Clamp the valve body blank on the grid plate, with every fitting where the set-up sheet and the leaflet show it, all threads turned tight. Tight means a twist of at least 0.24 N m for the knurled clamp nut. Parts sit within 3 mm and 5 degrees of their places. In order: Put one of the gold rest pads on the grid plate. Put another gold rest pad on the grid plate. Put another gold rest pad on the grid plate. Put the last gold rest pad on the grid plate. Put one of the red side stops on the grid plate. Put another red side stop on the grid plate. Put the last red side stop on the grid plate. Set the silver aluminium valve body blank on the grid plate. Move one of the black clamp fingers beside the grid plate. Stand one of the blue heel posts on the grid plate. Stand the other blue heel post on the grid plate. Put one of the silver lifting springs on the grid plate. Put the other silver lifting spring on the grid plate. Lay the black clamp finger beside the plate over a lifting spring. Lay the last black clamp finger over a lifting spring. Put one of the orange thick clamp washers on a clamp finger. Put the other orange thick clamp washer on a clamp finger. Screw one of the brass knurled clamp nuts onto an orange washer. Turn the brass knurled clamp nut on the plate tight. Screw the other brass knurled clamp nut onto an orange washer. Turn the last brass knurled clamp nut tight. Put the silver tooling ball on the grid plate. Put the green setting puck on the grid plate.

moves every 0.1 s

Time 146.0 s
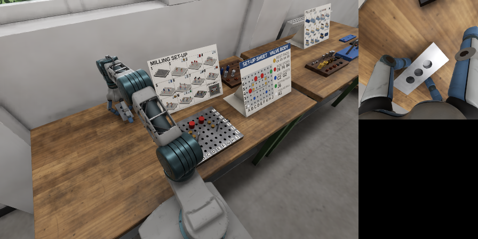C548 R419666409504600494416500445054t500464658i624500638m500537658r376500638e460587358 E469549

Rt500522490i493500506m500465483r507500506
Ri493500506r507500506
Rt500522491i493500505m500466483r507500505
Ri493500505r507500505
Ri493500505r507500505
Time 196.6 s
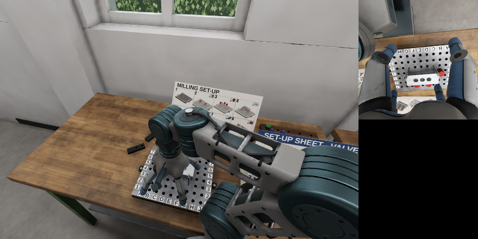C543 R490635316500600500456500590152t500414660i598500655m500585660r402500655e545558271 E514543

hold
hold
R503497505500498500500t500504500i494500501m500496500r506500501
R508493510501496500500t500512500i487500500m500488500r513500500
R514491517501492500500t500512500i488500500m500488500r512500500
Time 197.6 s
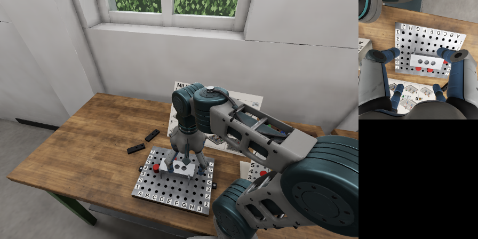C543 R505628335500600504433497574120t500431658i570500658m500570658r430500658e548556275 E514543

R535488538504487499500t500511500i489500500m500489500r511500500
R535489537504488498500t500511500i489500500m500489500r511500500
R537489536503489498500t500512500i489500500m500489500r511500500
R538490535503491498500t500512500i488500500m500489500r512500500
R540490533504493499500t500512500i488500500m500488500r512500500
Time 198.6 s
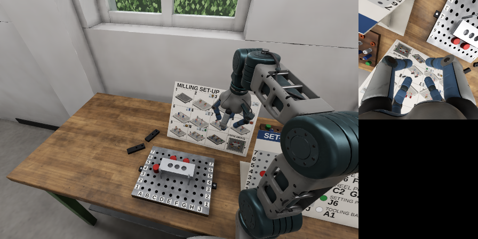C543 R548616369501599513418493557046t500470658i535500658m500535658r465500658e555554289 E514543

R551493513502512500500t500505499i494500499m500493499r506500499
R551495508501515501500i494500499m500495499r506500499
R550496504502517501500t500505499i496500498m500495498r504500498
R549498500502517500500t500501500i497500500m500498500r502500500
R547501498501518499500t500502500i497500499m500496499r503500499
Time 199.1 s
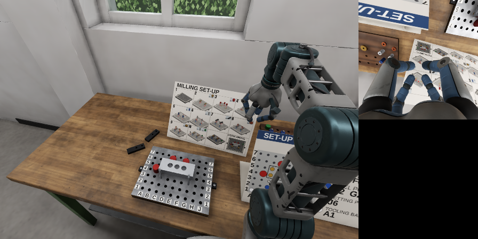C543 R575614373503599515436491576030t500476657i526500657m500525657r474500657e562554292 E514543

R546505496501518499500t500499501i500500501m500501501r500500501
R546510496500518499500
R546516498499517499500
R543522506499512499500t500499500m500501500
R538527513498507500500
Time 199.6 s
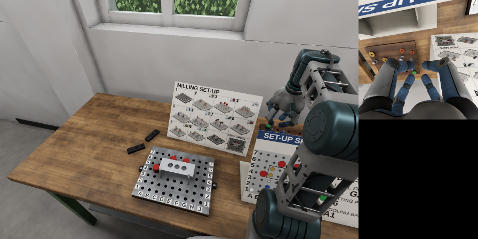C543 R600620372509599512461492592031t500475658i526500657m500525658r474500658e569556297 E514543

R533531521496501501500
R528534528495497502500
R522535532495493502500
R518534532496492503500
R514530529497492503500
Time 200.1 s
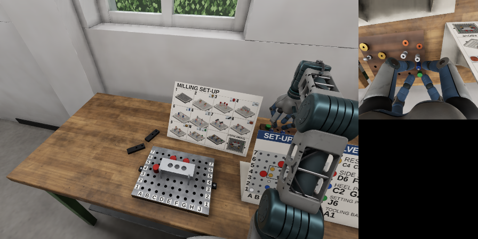C543 R614638386504600503457499590032t500474658i526500658m500526657r474500658e581568319 E514543

R512527525497493502500
R507524520498494502500
R504521514499495501500
R502515507
R500510503
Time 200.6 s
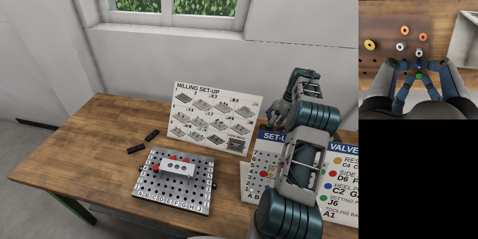C543 R618650395500600499448501586032t500474658i526500658m500526657r474500658e587581330 E514543

R499505501
hold
hold
hold
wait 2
R499500500
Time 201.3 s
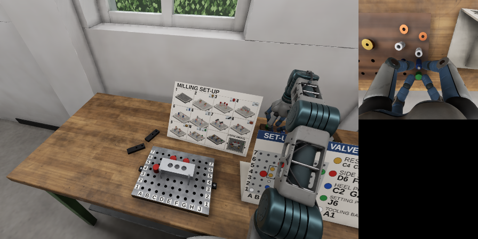C543 R618651395501600500448501586032t500474658i526500658m500526657r474500658e587581330 E514543

hold
hold
hold
R500507500
R500513501
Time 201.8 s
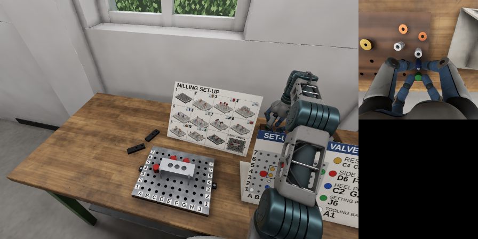C543 R618653396501600500448501586032t500474658i526500658m500526657r474500658e587581331 E514543

R500516501
R500515501
R500515501
R500515501500500501500t500506500i495500500m500495500r505500500
R500511500
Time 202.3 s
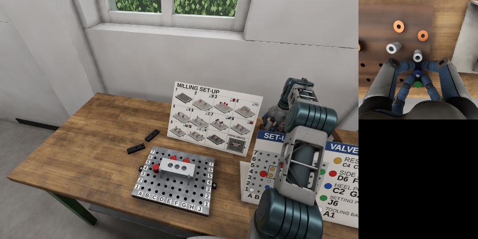C543 R618662396500600499448500586027t500477658i524500658m500523657r476500658e588583332 E514543

R500506500t500506500i495500500m500495500r505500500
Rt500506500i495500500m500495500r505500500
R500501500t500506500i495500500m500495500r505500500
Rt500500499i495500500m500495500r505500500
R500500500i499500500m500500499r505500500
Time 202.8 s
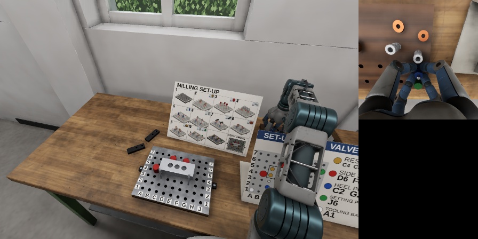C543 R618663396500600500448500586018t500482658i519500658m500518658r482500658e588583332 E514543

Rt500506498i495500498m500495498r504500498
Rt500511496i488500493m500489494r510500494
Rt500514495i482500491m500483492r515500491
Rt500510495i486500492m500486493r512500493
Ri486500493
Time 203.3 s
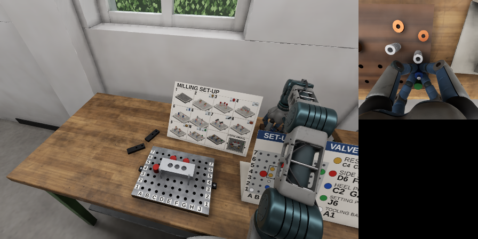C543 R618663396500600500448500586015t500484658i518500658m500518657r484500657e588583332 E514543

Rt500509496
R500499500
R500492500
R500485500
R499482499501500500500
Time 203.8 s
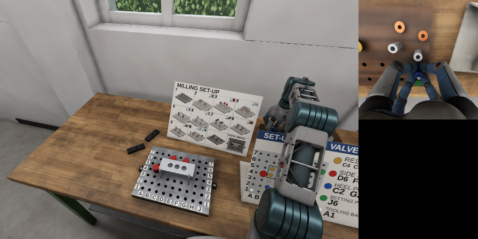C543 R618659396500600500448500586015t500484658i518500658m500518657r484500657e588583332 E514543

R498481496502500500500t500510496i485500493m500486493r513500494
R496476491503500501500t500511495i483500492m500484492r514500493
R494469488504499502500t500512494i481500490m500482491r516500491
R490461484505499503500t500513493i481500489m501481490r517500490
R486455481505499504500
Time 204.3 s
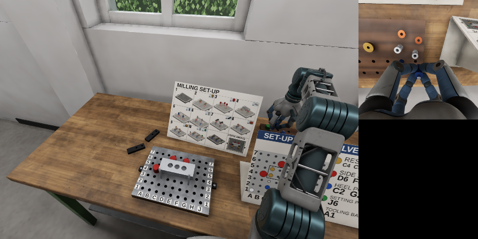C543 R614643390497600507447492585014t500485658i517500658m500518657r484500657e586572322 E514543

R482453479505500503500r517500491
R477455479505501503500
R470458480505502502500
R464462481504503501500
R457469483502503501500
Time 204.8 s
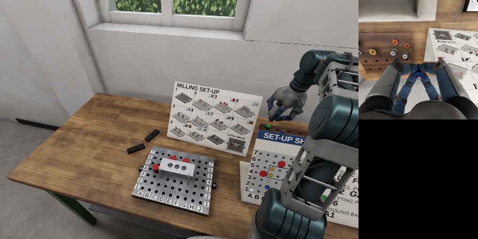C543 R599620381496598517451483585014t500485658i517500658m500518657r484500657e578559305 E514543

R453475484501503500500
R450482485500504499500
R447486486499504498500
R446492486498503497500
R446496485498502497500
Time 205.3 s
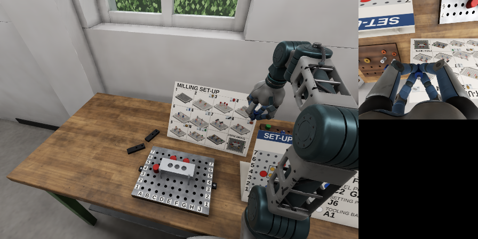C543 R571613373500599517456485588014t500485658i517500658m500518657r484500657e561554292 E514543

R446499484498501497500
R447501483498501496500
R448504483497500496500
R448506482497499496500
R449508480497498497500
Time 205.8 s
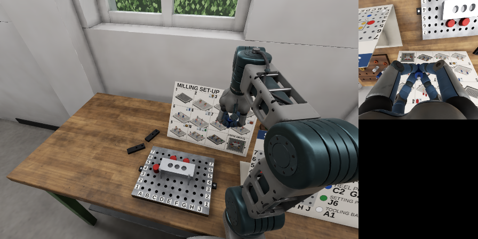C543 R546614364506599514455490589014t500485658i517500658m500518657r484500657e545554284 E514543

R449509479497498497500
R450510479497498497500
R450511479496497498500
R451511477496498499500t500512494i480500489m501481490
R452510476496498500500m501481490
